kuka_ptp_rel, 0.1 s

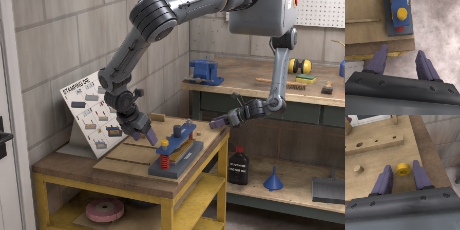R joints -6 41 -85 74 70 -7 -122, 267 -308 871, 91 3 -41, 3 -100 0, 44. L joints 80 75 -125 106 -39 20 -166, 300 319 1035, -14 -56 -82, -97 24 0, 60. Torso joints 671. Base. Camera -415 1792 1710, 36 -87 -34, -92 -38 -1

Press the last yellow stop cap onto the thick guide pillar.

R: PTP_REL {A1 0.48, A2 1.77, A3 -0.14, A4 3.19, A5 -1.95, A6 -2.21, A7 -0.93}
